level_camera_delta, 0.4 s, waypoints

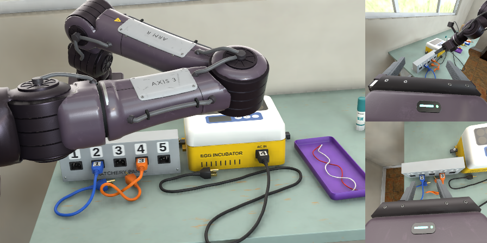R -208 463 1063, -8 81 59, 100 6 6, 54. L -460 343 960, 71 27 65, 68 -1 -73, 110. Camera 686, -3 42 90, 100 6 0

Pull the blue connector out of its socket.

R459604517474501492500 L500500500500500500500
